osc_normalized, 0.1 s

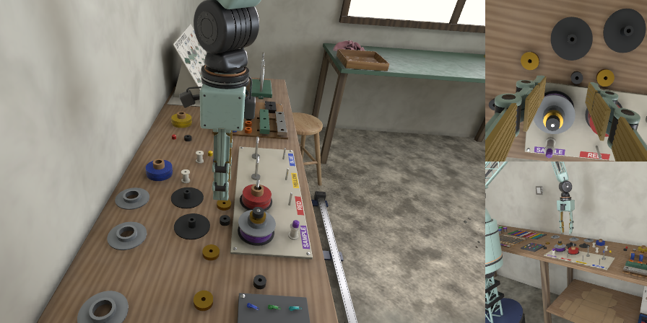R 475 -462 157, 0 -2 -100, 0 -100 2, 61. Base. Camera 435 146 610, 0 -84 -55, -100 -4 6

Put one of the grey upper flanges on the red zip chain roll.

[0.097, 0.112, -0.011, 0.000, 0.000, 0.000, 0.30, 0.000, 0.000, 0.000]
